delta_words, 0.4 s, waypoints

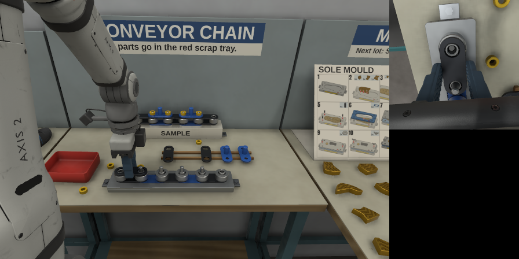R -159 405 494, 0 100 0, -3 0 100, 31. Camera 457, 1 50 87, 100 -2 0

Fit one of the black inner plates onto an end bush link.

R down 2 open 11
